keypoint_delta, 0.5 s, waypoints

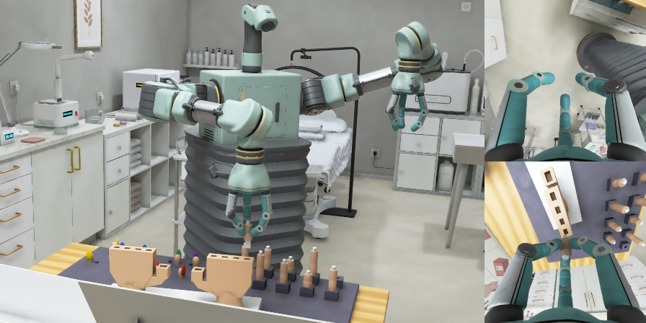R 27 437 1298, 1 100 0, 84 -1 54, 12, tips 0 -13 146, 12 7 146, -13 7 146. L 463 265 1738, 0 100 0, -89 0 -46, 39, tips 0 27 147, 24 -14 147, -24 -14 147. Base. Camera 653, 1 22 98, 100 -4 0

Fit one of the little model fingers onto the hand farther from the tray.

R501504500508500507488500494t500516492i481489487m520489487 L500500500496500499504500503t500500500i500500500m500500500 B500500500
